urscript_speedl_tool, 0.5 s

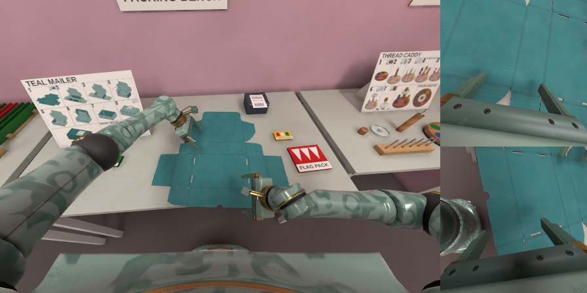R 90 530 182, -39 84 37, 2 -40 92, 110. L -104 544 461, 53 85 -2, -2 -1 -100, 110. Base. Head 0 53. Camera 1375, 0 80 60, 100 0 0

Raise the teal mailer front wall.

speedl(in_tool([0.001, 0.000, 0.041, -0.47, 0.02, -0.21]), a=5) # right
rq_move(0) # right
speedl(in_tool([-0.014, -0.001, 0.029, 0.00, 0.00, 0.00]), a=5) # left
rq_move(0) # left
set_base([0.000, 0.000, 0.000])
set_head([0.00, 0.00])
